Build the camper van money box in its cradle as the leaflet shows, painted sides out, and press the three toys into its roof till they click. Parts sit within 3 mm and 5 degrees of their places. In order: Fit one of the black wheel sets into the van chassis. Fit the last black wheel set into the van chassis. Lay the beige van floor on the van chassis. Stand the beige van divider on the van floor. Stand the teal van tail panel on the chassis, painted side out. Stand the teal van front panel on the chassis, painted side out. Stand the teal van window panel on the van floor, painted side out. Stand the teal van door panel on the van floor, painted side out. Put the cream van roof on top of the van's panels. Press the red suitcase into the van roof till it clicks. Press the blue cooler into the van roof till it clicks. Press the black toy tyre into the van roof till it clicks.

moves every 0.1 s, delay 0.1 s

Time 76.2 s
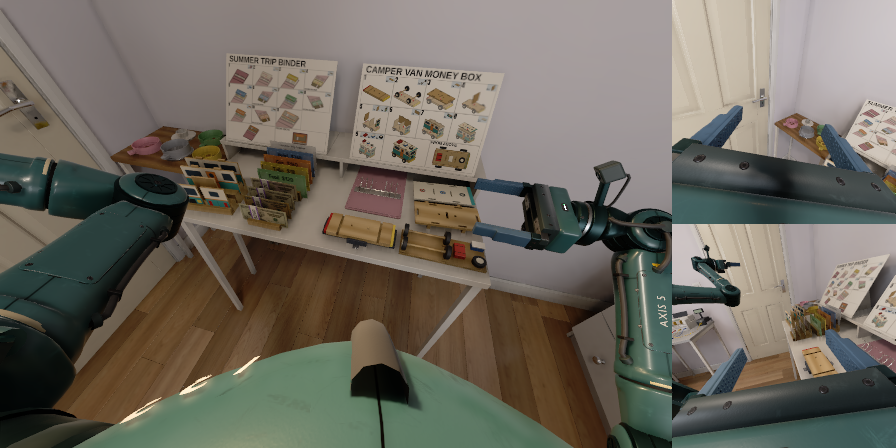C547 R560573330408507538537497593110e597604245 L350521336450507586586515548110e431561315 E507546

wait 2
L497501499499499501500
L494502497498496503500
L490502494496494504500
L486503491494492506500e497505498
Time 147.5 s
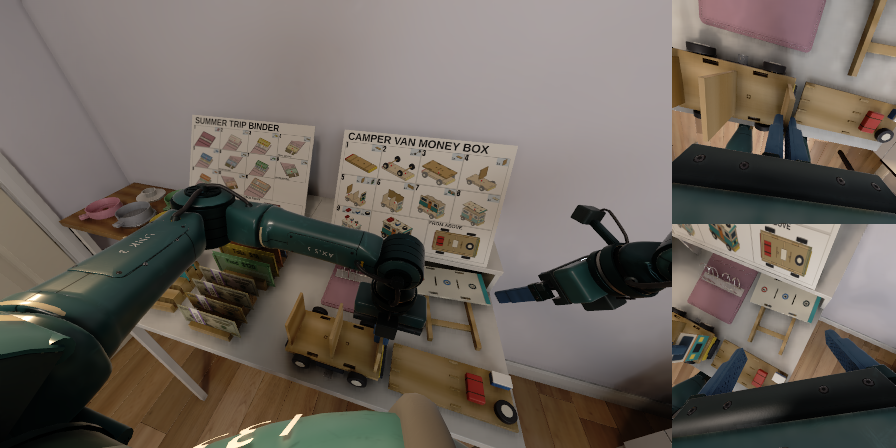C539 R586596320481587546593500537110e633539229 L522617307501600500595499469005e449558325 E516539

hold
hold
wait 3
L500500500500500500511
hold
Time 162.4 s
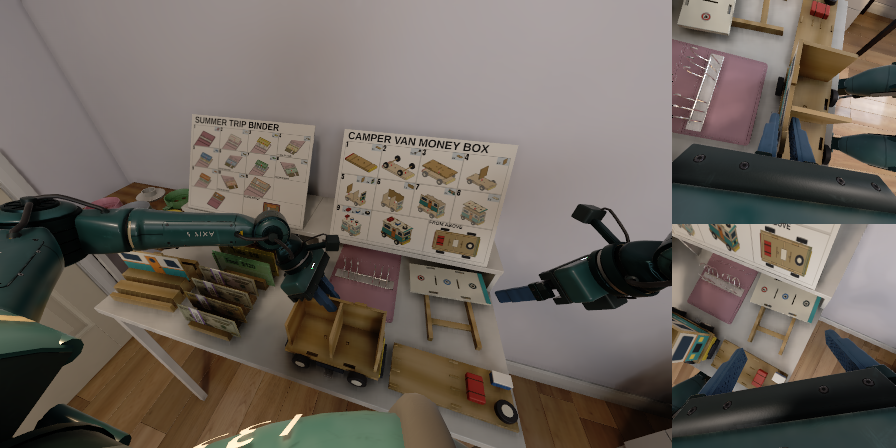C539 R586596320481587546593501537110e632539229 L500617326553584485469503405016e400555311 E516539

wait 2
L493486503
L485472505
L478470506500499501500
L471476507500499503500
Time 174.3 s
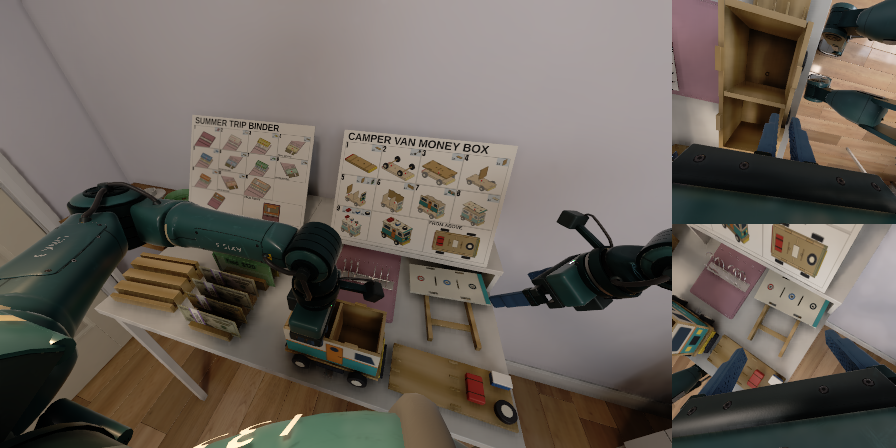C539 R583603323471586542583501556110e632541233 L490607308504600501475502403016e416554320 E516539

R491520510501483500500 L477489527499487493500
R491520509501483500500 L475493529499485492500
R492520509501482501500 L474495530499484491500
R492520509501482501500 L474494531499484491500
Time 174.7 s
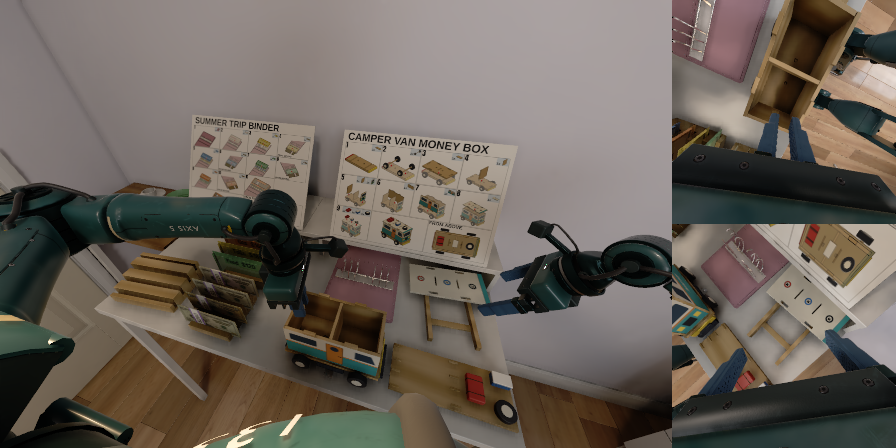C539 R580611327461585534568501574110e630545241 L481604319514599502494503400016e398551310 E516539

R492520509501483500500 L474494531499484491500
R492520509501483500500 L474494531500484492500
R493520508501482500500 L474494532501485492500
R493520509501482501500 L474494532502485492500
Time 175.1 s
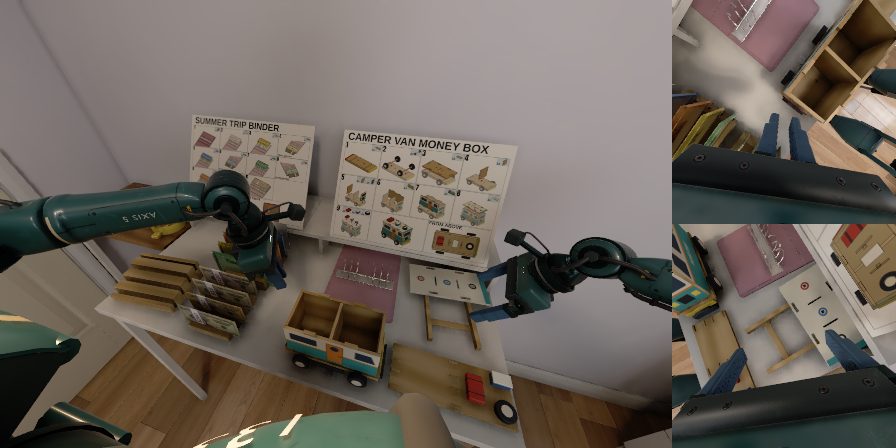C539 R576620331453585524545500589110e626551249 L469601333527596506518501402016e386549299 E516539

R492520508500483501500 L473494532503484492500
R492519508500484500500e486510521 L473494532504484492500
R495514506501487500500 L473494533504484492500
R497508503501492500500 L474494533504484492500
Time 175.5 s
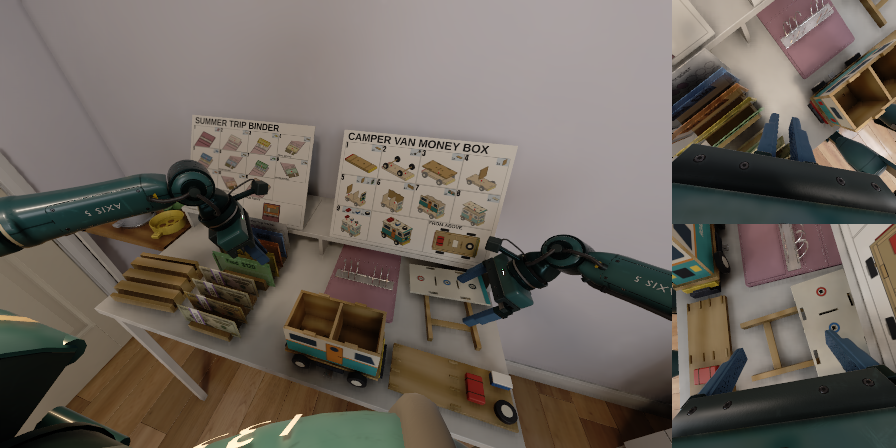C539 R573628334447584512523501597110e620556258 L458599348536592518541502409016e380547290 E516539

R499504501 L473493533504484492500
L474493531503485493500
L484496519502491496500
L495499506
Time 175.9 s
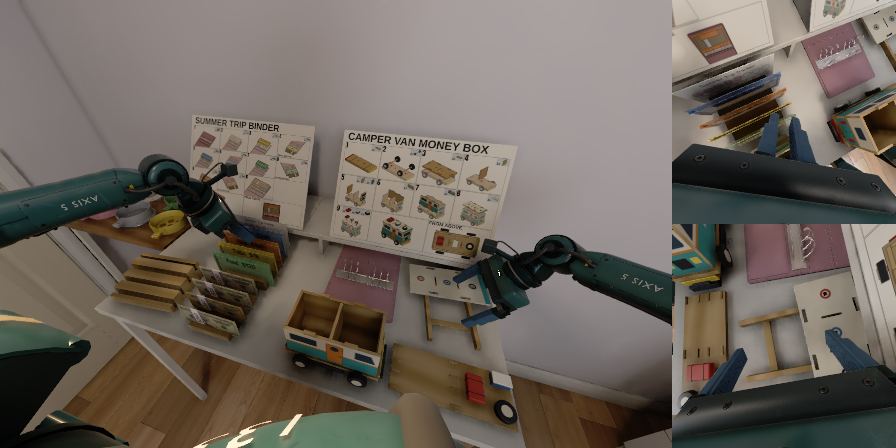C539 R573629334447584511520500598110e620557259 L448596360540587529558500419016e377546286 E516539

hold
L500501499500500500500
hold
hold
R497506501
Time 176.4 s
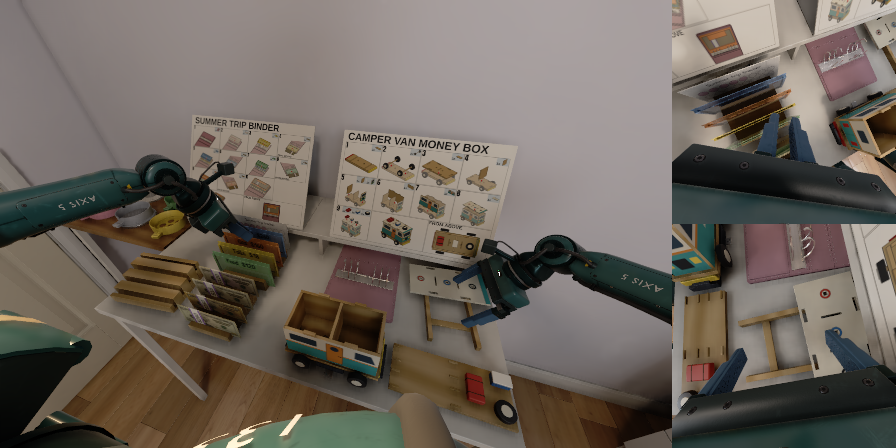C539 R573629334447584511520500598110e620557259 L448596360540587529559500419016e377546285 E516539

R494513502
R492516501
R493514501500500499500
R496508501
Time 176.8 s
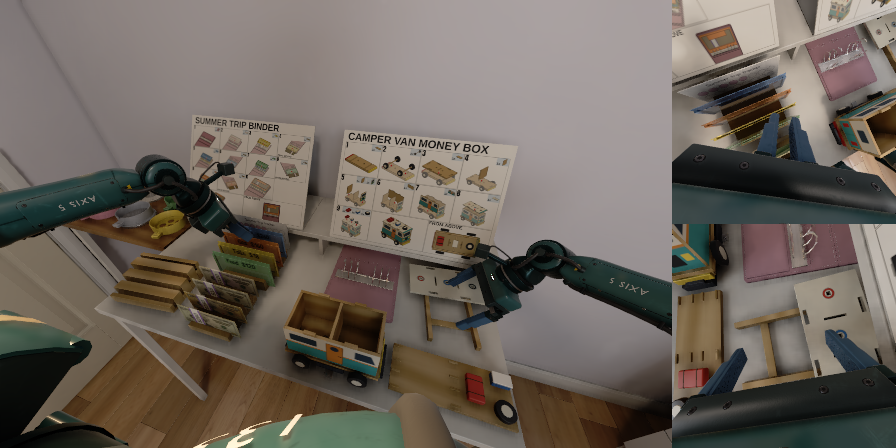C539 R570634334447584511520500598110e617560261 L448596360540587529559500419016e377546285 E516539

hold
hold
hold
R500501500
R500503500
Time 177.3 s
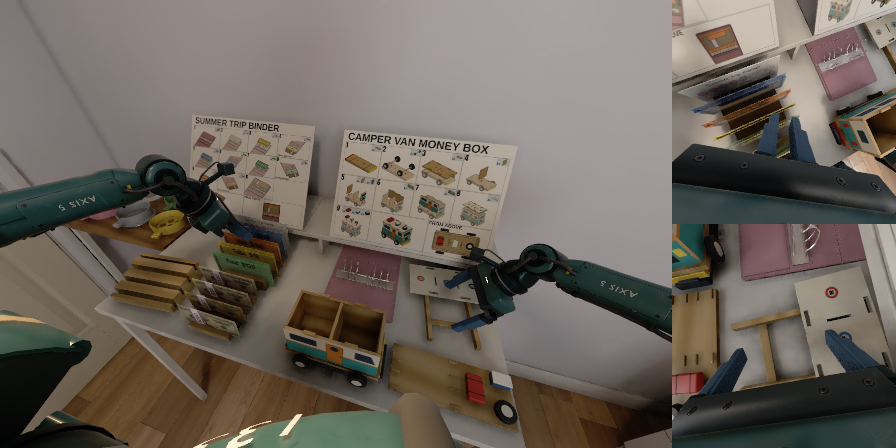C539 R570635335448584511520500598110e617560261 L448596360540587529559500419016e377546286 E516539

R500505500
R500505500
R500505500
R500505500
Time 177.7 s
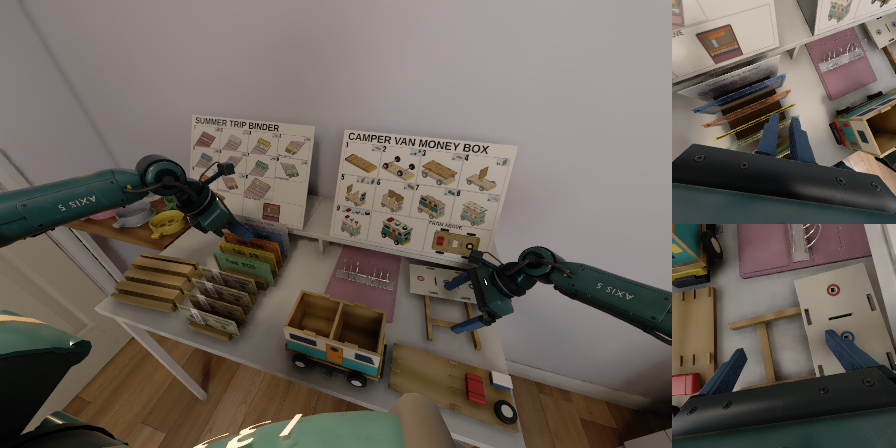C539 R570637335447584511520500598109e617561262 L448596360540587529559500419016e377546286 E516539

R500500500
hold
hold
hold
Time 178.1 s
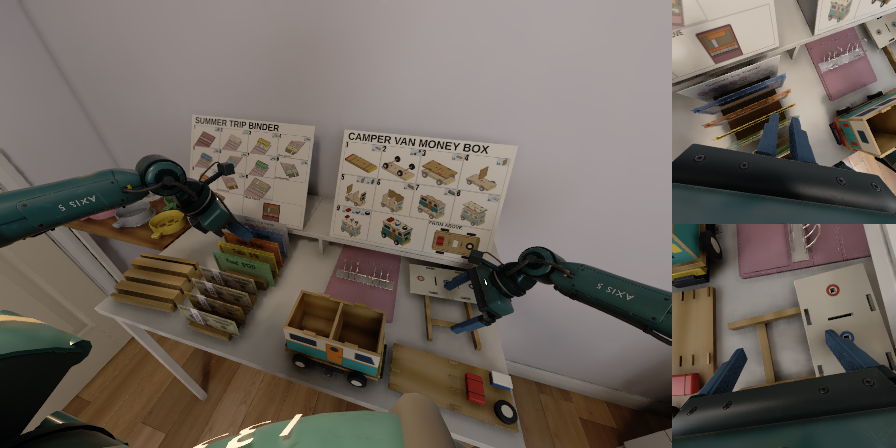C539 R569637335448584511520500598110e617561262 L448596360540587529559500419016e377546286 E516539

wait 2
R499501496
R498502491
R497503485
R496502481
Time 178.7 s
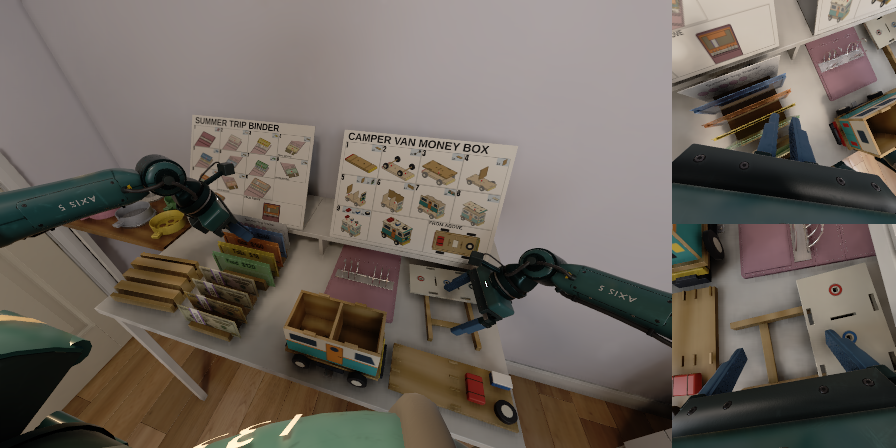C539 R569637332448584512520499598110e619561259 L448596360540587529559500419016e377546286 E516539

R496502479
R496502478
R496502478
R496502479
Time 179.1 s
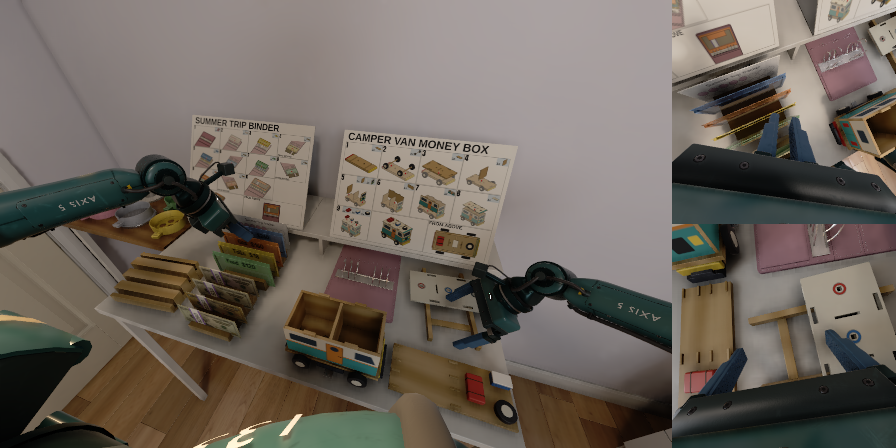C539 R567637324448584512521499598110e623560253 L448596360540587529559500419016e377546286 E516539

R495502479
R495502480
R497502487
hold
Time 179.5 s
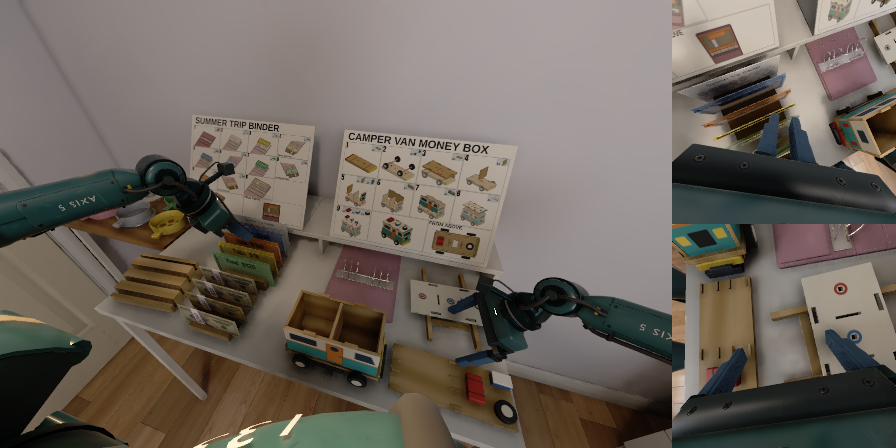C539 R566637316448584512521499598110e625559248 L448596360540587529559500419016e377546286 E516539

hold
R500502498
R501500498
R506488497
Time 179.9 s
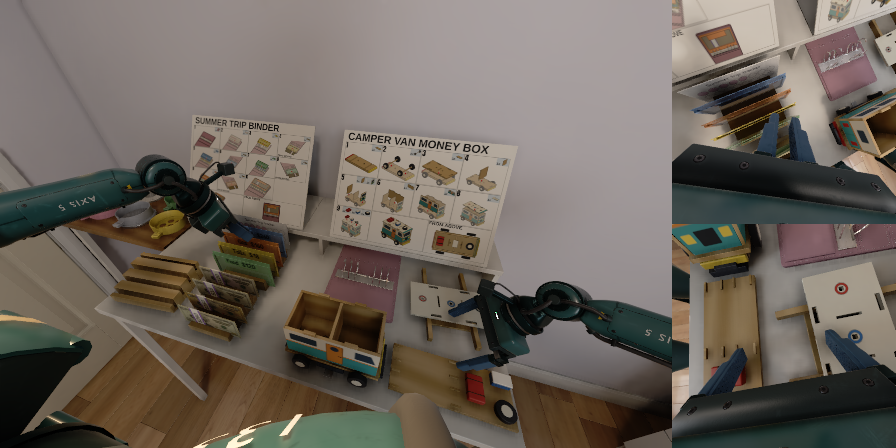C539 R566637315448584512520499598110e625559248 L448596360540587529559500419016e377546286 E516539

R513476499
R516474513
R516480529499499501500
R516486541e488497526
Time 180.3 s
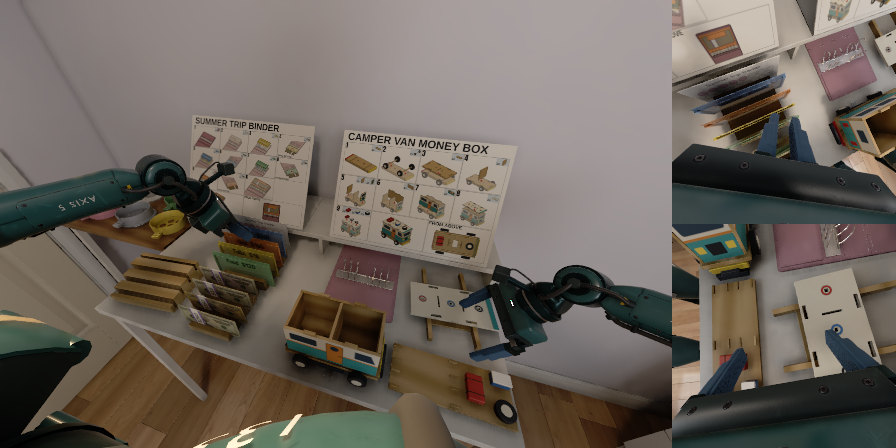C539 R572627321447584510520500598110e626555249 L448596360540587529559500419016e377546286 E516539

R515490543e484499531
R511493533e487499522
R506496519
R503498509501500500500
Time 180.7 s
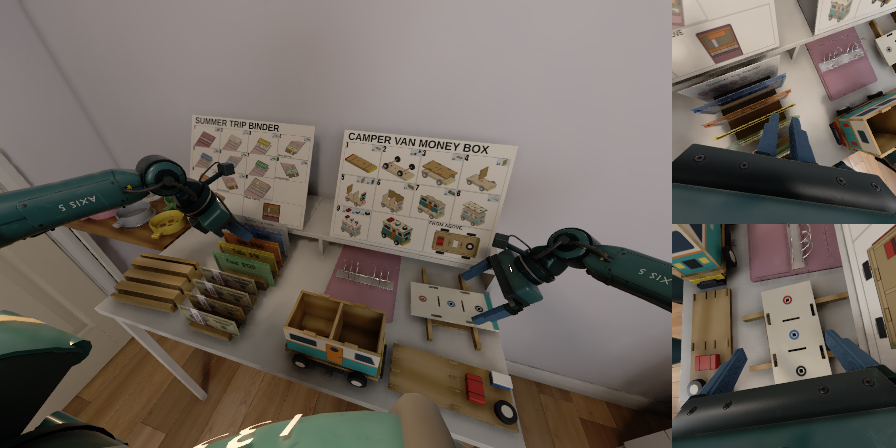C539 R577624335447584509519501598110e620555259 L448596360540587529559500419016e377546285 E516539

hold
R501500501
hold
hold
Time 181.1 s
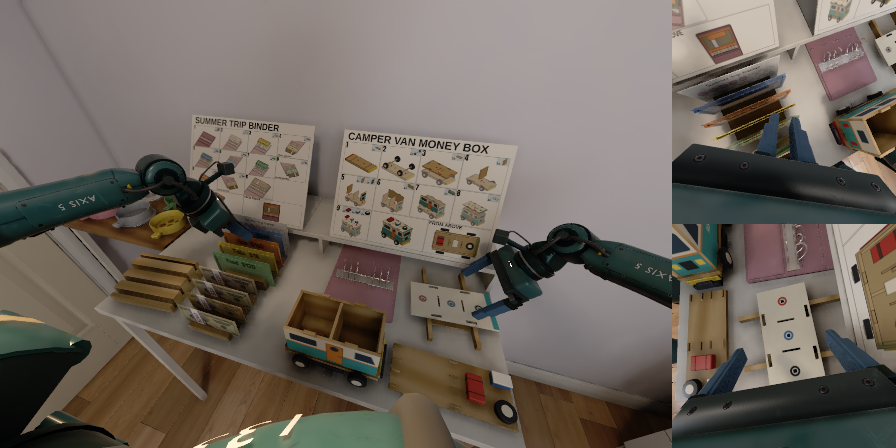C539 R577624336447584510519500598110e620555259 L448596360540587529559500419016e377546285 E516539

hold
R499505502500501500500
R498511505500502499500
R495518505
R493523503
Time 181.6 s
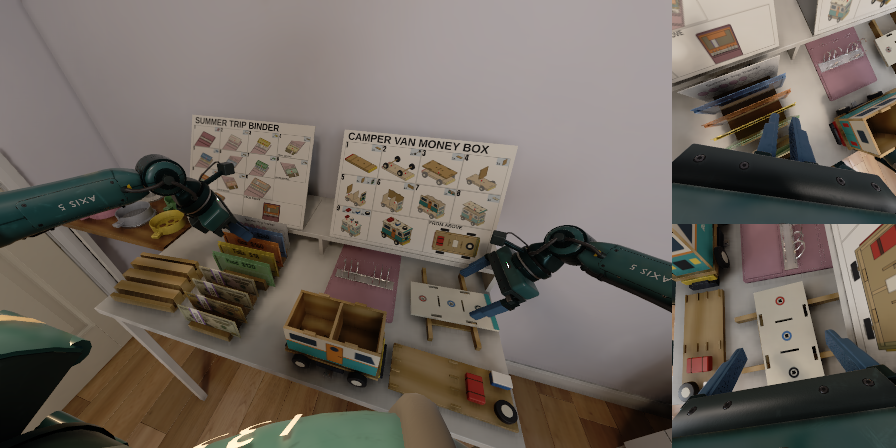C539 R577627337447584511521500598110e618557261 L448596360540587529559500419016e377546286 E516539

R492525502500501500500
R492524502
R493520502
R494515502
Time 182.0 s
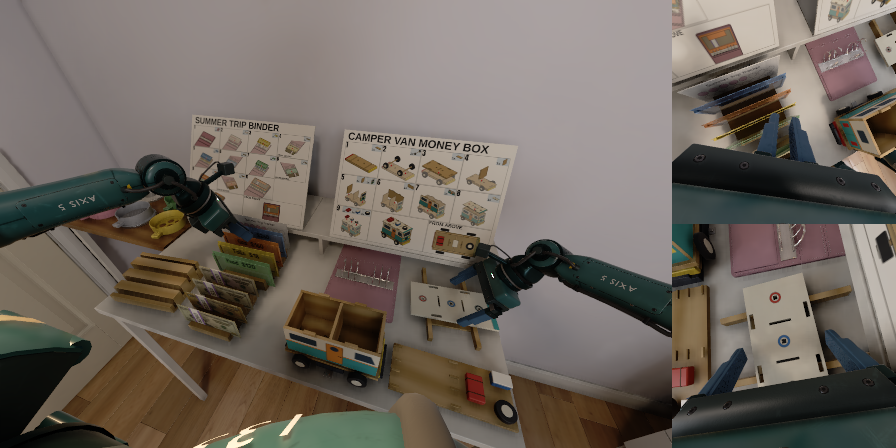C539 R573638338447584511522500598110e615563264 L448596360540587529559500419016e377546285 E516539

R496508501
hold
R500500500
R500500500500500500460
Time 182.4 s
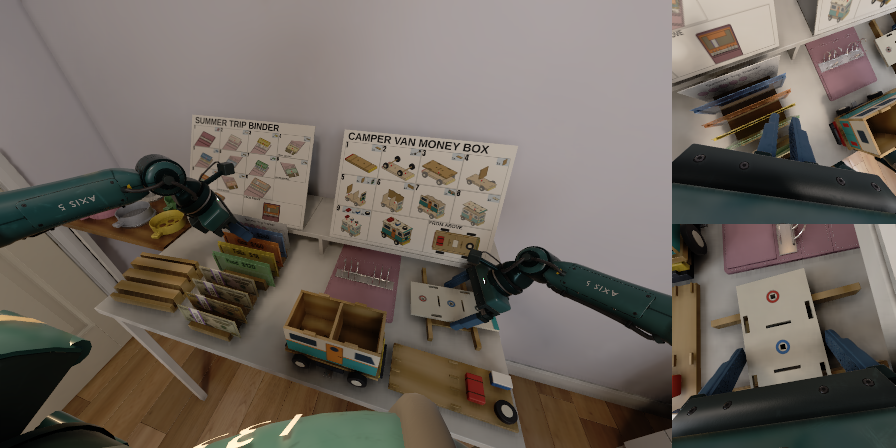C539 R572641338447584512522500598110e614564264 L448596360540587529559500419016e377546286 E516539

R500500500500500500460
R500500500500500500460
R500500500500500500490
R500500500500500500490
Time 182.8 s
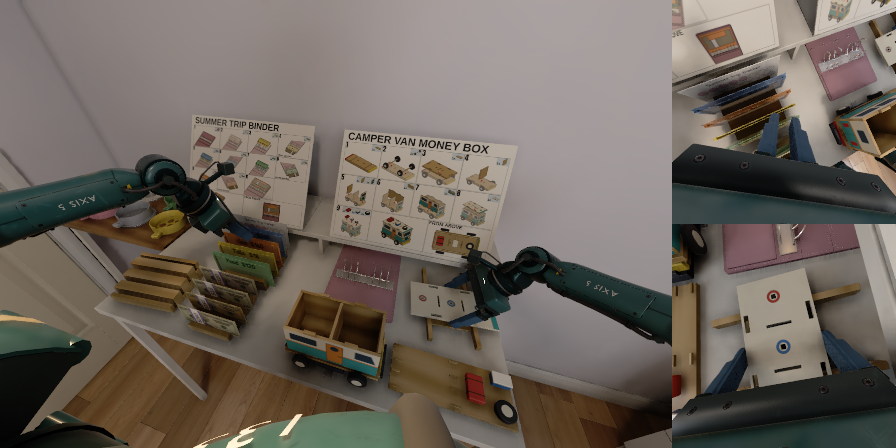C539 R572641338447584512522500598099e614564264 L448596360540587529559500419016e377546286 E516539

R500500500500500500490
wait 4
R500493500
R500484500
R500470500
R498459499
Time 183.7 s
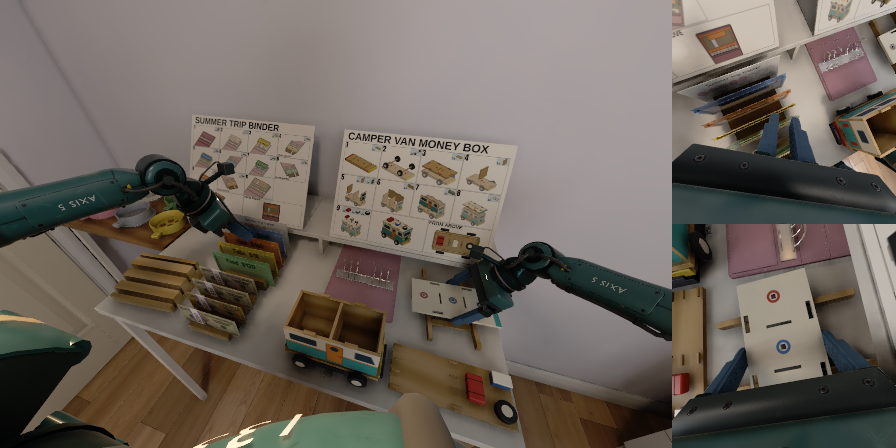C539 R572631338448584512522500598099e616560263 L448596360540587529559500419016e377546285 E516539

R492458497
R482464494
R469474489e504482499
R458481485499501501500
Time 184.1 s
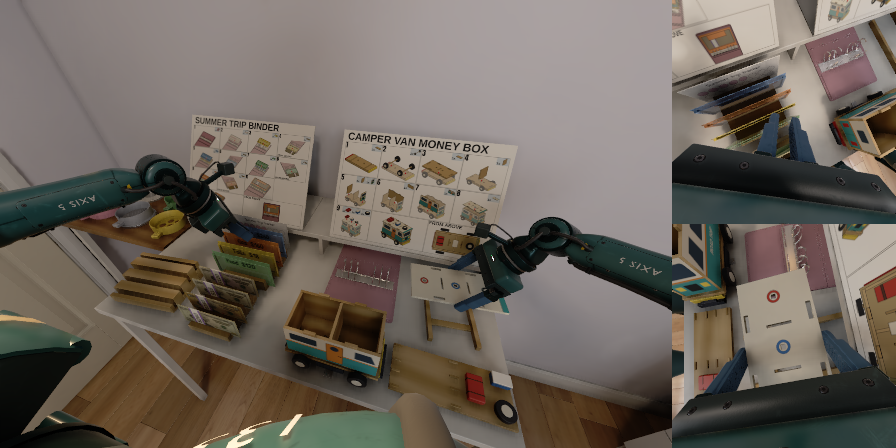C539 R561617335448584512522500597099e619552261 L448596360540587529559500419016e377546285 E516539

R452484484
R453485484500501500500
R453485484500501500500
R452484484500501501500
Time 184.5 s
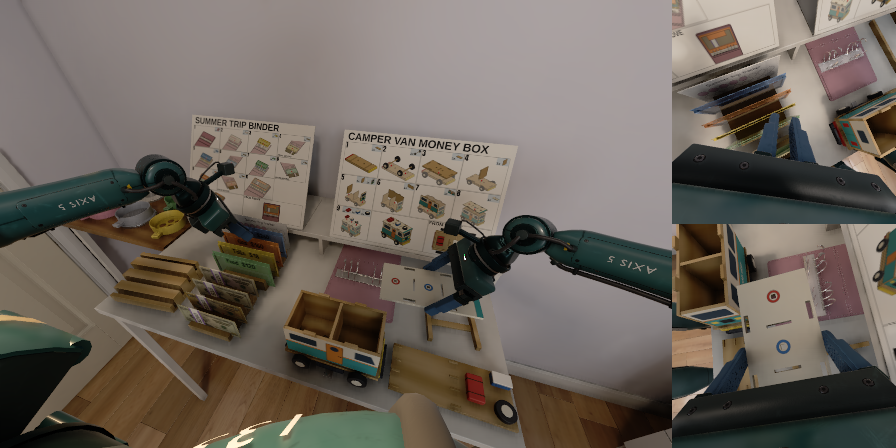C539 R543611329448584513524500597099e617547264 L448596360540587529559500419016e377546286 E516539

R453484484500501501500
R453485484500501501500
R453485484500501501500e482486519
R453484484500501500500e479483521
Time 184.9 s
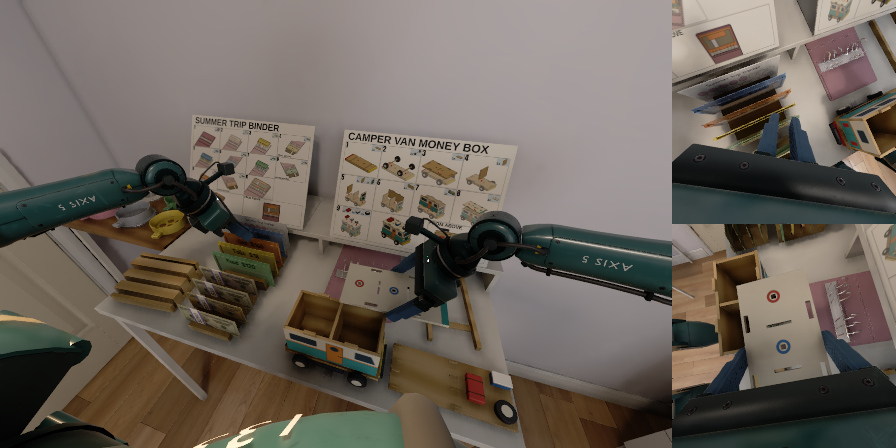C539 R522604322447584514526500597099e611542272 L448596360540587529559500419016e377546286 E516539

R453484484500502500500e475484522
R455486485e476487520
R460493486e476490518
R469501489500501501500e478498515
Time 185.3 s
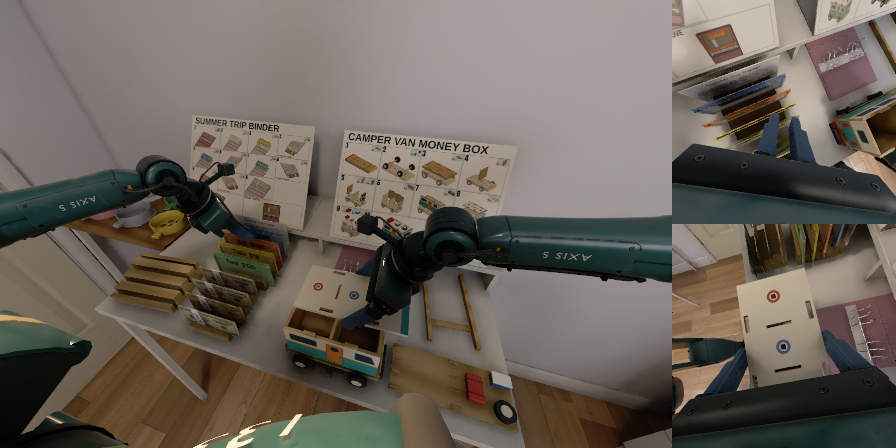C539 R503599315448584515528500596099e600536281 L448596360540587529559500419016e377546286 E516539

R482517493e485508510
R494528498
R500525500
R501515501
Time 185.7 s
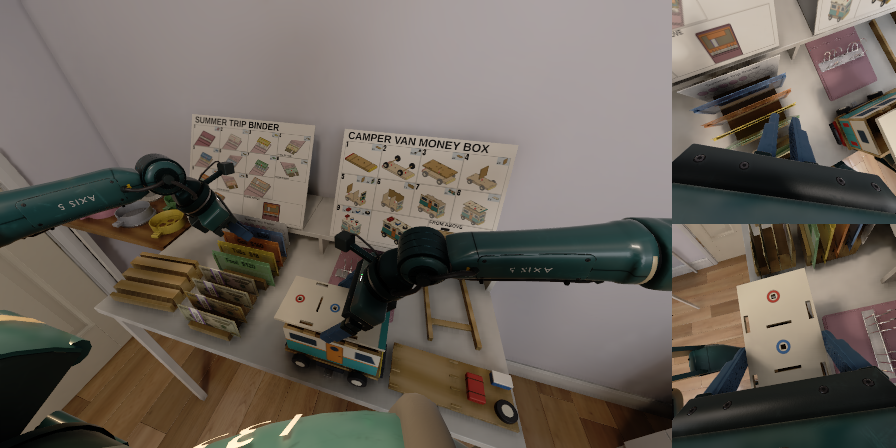C539 R498608313447583515528501596099e596540284 L448596360540587529559500419016e377546285 E516539

R501507500
R500502500
hold
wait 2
R501501500500500499500
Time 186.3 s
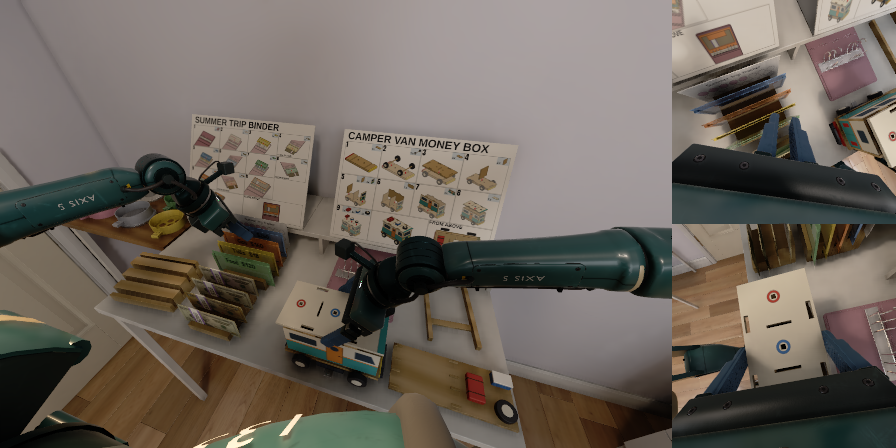C539 R498609313447584515528501596099e596541284 L448596360540587529559500419016e377546285 E516539

R502503501
R501505501500501499500
R501506500
R501506500
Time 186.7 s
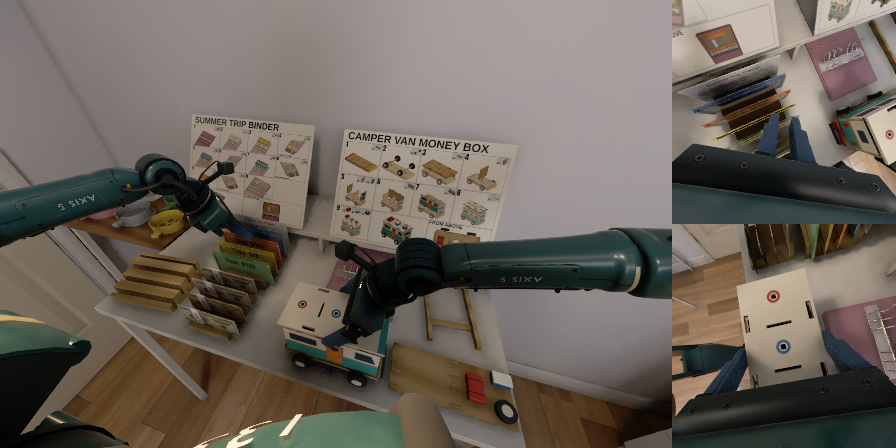C539 R499611314448584515529500596099e596542284 L448596360540587529559500419016e377546285 E516539

R501506500
R500506500
R500505500
R500505500
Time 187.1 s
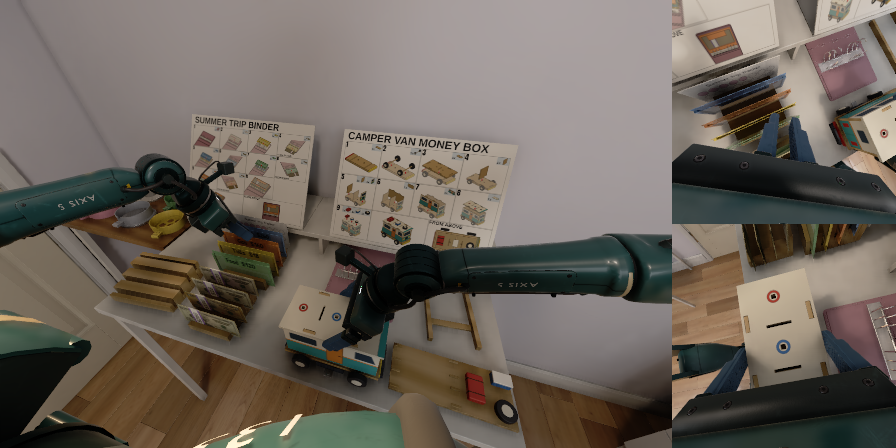C539 R499614314448584516529500596099e596543284 L448596360540587529559500419016e377546286 E516539

R500506500
R500500500
hold
hold
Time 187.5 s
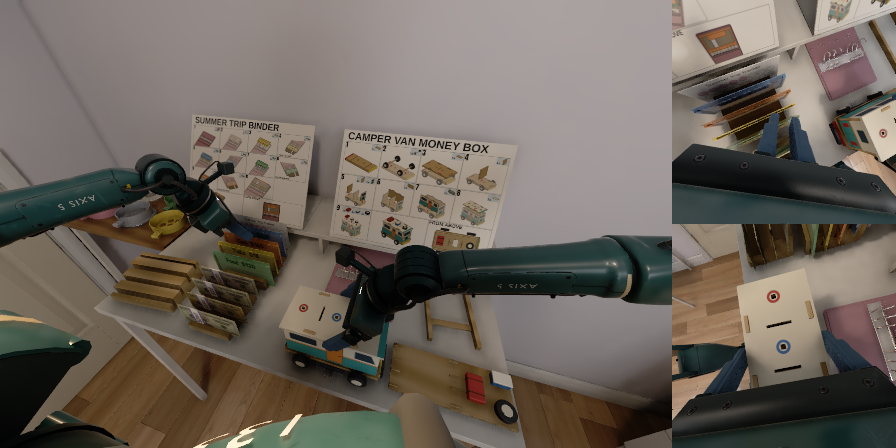C539 R499614314448584516529500596099e596543284 L448596360540587529559500419016e377546285 E516539

hold
hold
hold
R500500500500500500511
hold
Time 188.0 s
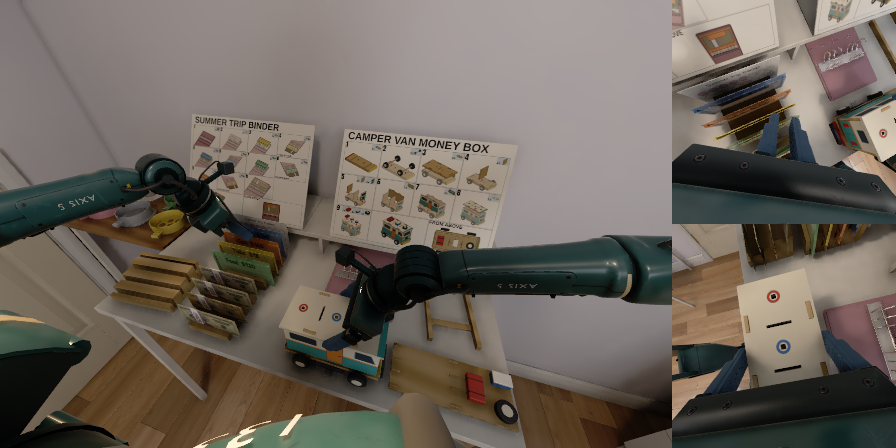C539 R499614314448584516529500596106e596543284 L448596360540587529559500419016e377546285 E516539

hold
hold
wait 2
R507486497
R513472495
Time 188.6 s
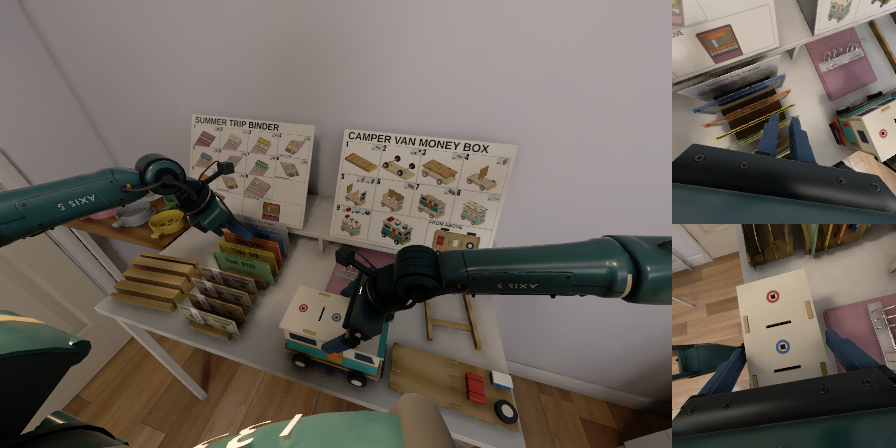C539 R500612313448584516529500596110e597542283 L448596360540587529559500419016e377546285 E516539

R515466496
R515470495499500499491
R526489492
R539510488499500499489e529501475
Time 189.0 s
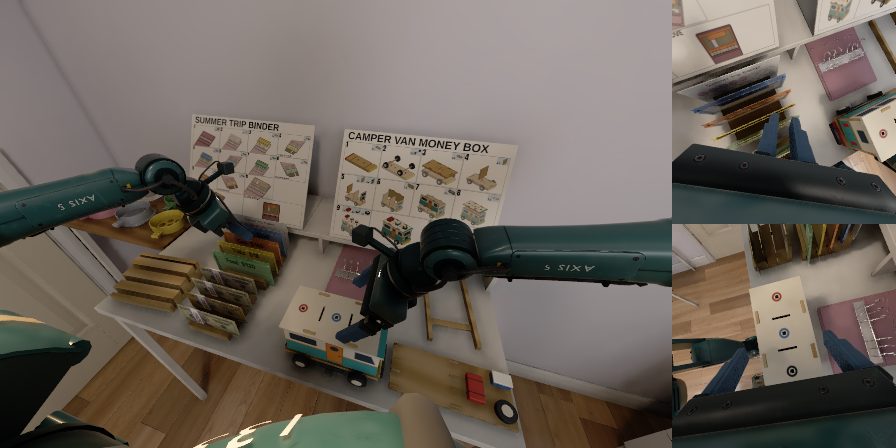C539 R509601311449585516529500596101e606536277 L448596360540587529559500419016e377546285 E516539

R545522485499500498500
R546523485500500498493
R546523485499500498500
R546523486499500498492
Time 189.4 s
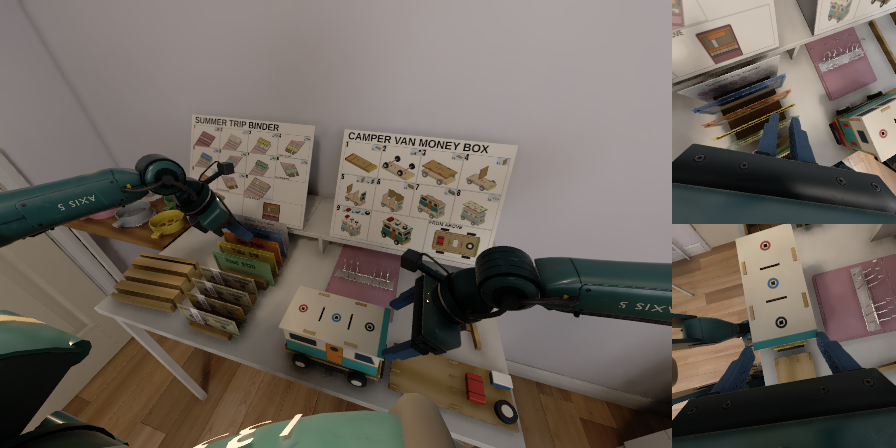C539 R529610304451586515529500596086e619540262 L448596360540587529559500419016e377546285 E516539

R546524485e522507462
R547524485500500498492
R545522486499500498500
R546523485499501498492
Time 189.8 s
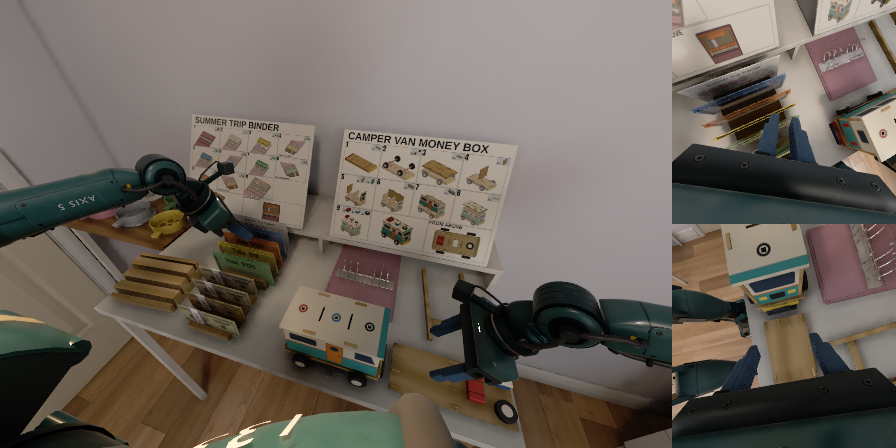C539 R549620298453587514529500596070e628543245 L448596360540587529559500419016e377546286 E516539

R547523486499501498500
R544522486499500498500
R533517490
R518509494500500499500
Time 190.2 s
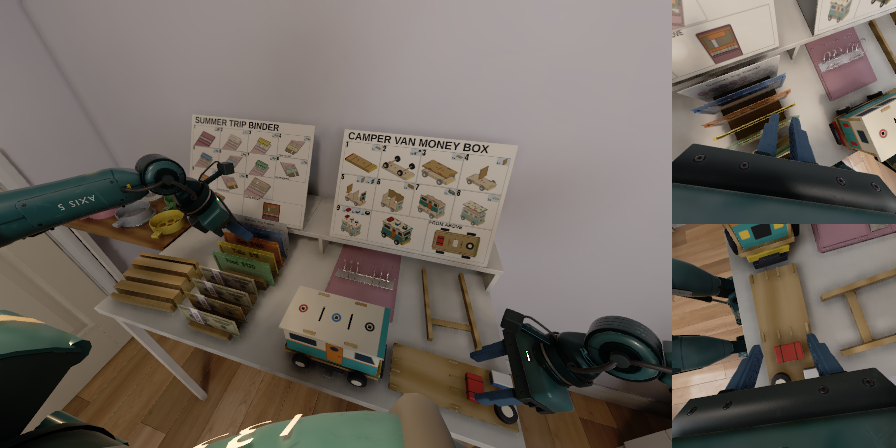C539 R568630292455588514530500595062e632546231 L447596360540587529559500419016e377546286 E516539

R508504498
R503501499500500499497
R500500500500500500497
R500500500500500500500
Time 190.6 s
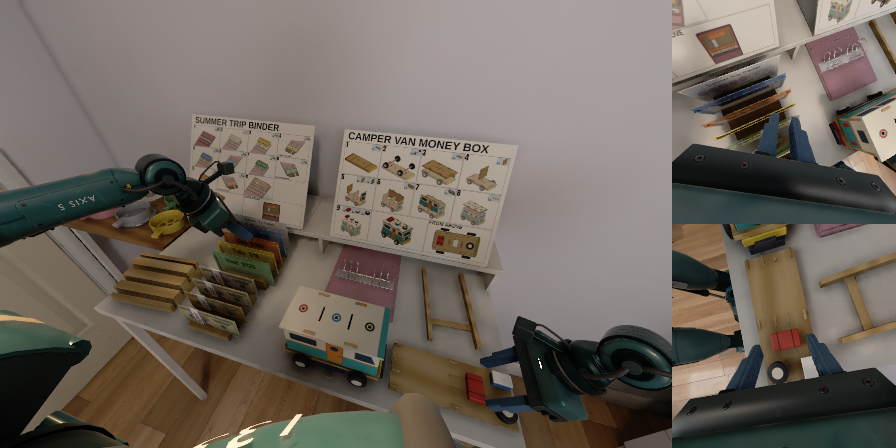C539 R569630291455588514530500595059e632546229 L448596360540587529559500419016e377546285 E516539

hold
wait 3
R497510502e498501510
R494520503499499500500e496504519
R494521503
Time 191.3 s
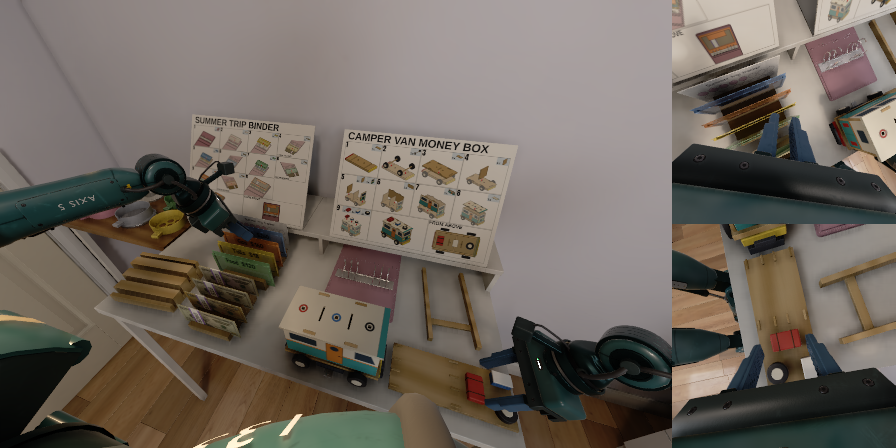C539 R568635292456589513529501596059e632547234 L448596360540587529559500419016e377546286 E516539

R495516502
R497509501
hold
hold
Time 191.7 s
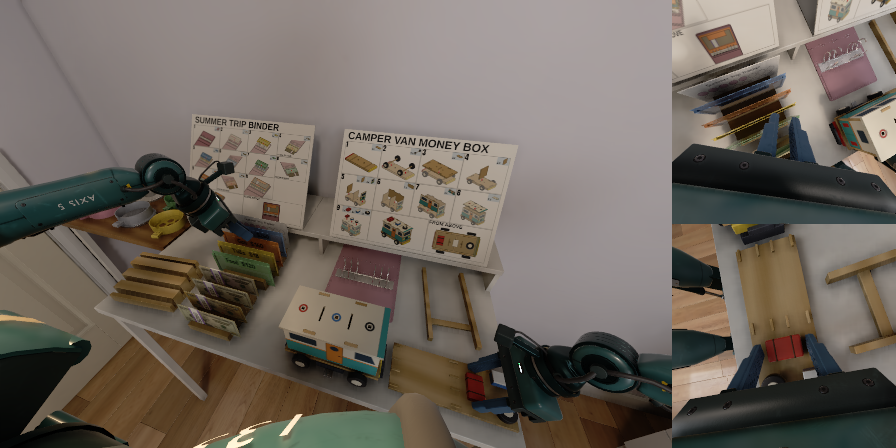C539 R566639292455589513529501596059e631549237 L448596360540587529559500419016e377546285 E516539

R501499500500500500460
R501500500500500500460
R500500500500500500460
R500500500500500500460
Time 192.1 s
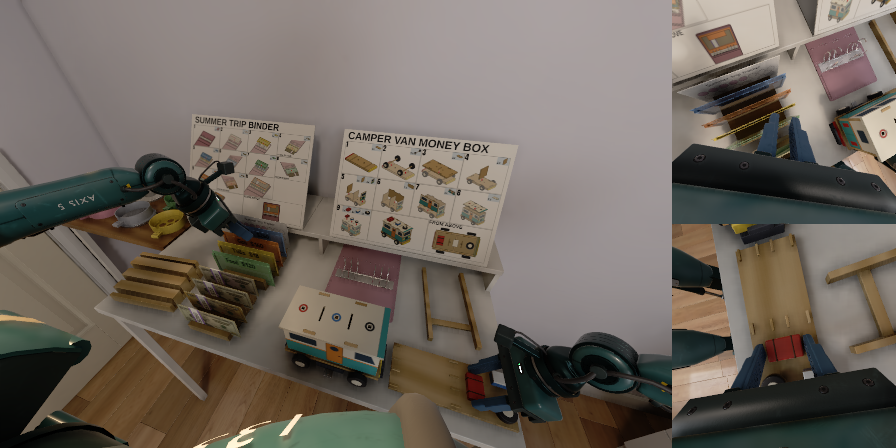C539 R567639292455589513529501596047e631549236 L448596360540587529559500419016e377546286 E516539

R500500500500500500490
R500500500500500500490
R500500500500500500490
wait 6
R500493500
R500484500
R499470500
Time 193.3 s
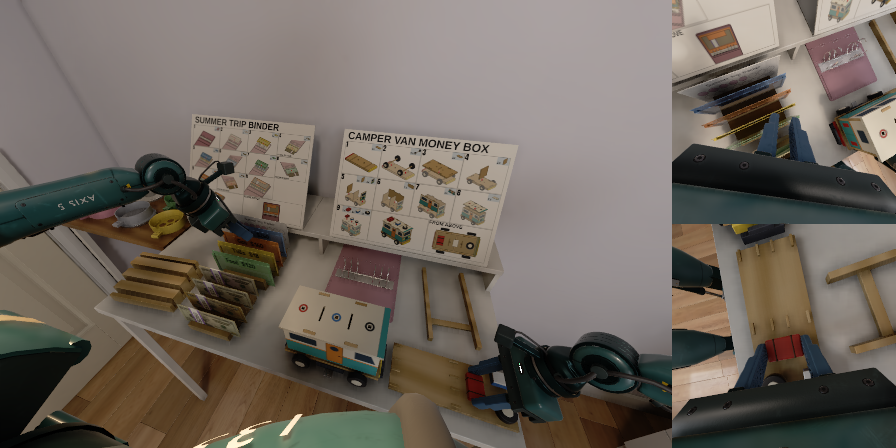C539 R567637292456589513529501596047e631548235 L448596360540587529559500419016e377546285 E516539

R496460501
R483462505
R469471509
R459477513e490490535
